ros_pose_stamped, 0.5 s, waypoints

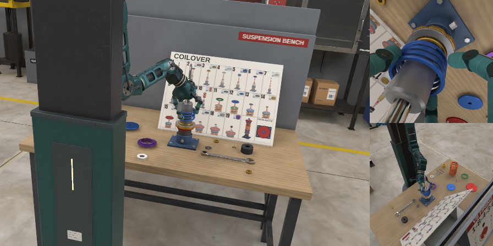R 458 -196 160, 31 -5 -95, -32 93 -16, 72, tips 0 -50 152, 28 16 150, -44 25 152. Base. Camera -967 -430 692, 92 15 -37, 19 -98 9
pose: {position: {x: 0.4583, y: -0.1961, z: 0.1598}, orientation: {x: -0.174, y: 0.972, z: -0.053, w: 0.151}}
gripper: {position: 0.0720}
thumb: {thumb_x: 0.0000, thumb_y: -0.0501, thumb_z: 0.1521}
index: {index_x: 0.0278, index_y: 0.0160, index_z: 0.1497}
middle: {middle_x: -0.0439, middle_y: 0.0253, middle_z: 0.1522}
base: {forward: 0.0000, left: 0.0000, turn_left: 0.000}

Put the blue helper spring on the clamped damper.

pose: {position: {x: 0.4581, y: -0.1964, z: 0.1373}, orientation: {x: -0.174, y: 0.971, z: -0.055, w: 0.153}}
gripper: {position: 0.0573}
thumb: {thumb_x: 0.0000, thumb_y: -0.0382, thumb_z: 0.1505}
index: {index_x: 0.0275, index_y: 0.0159, index_z: 0.1496}
middle: {middle_x: -0.0284, middle_y: 0.0166, middle_z: 0.1494}
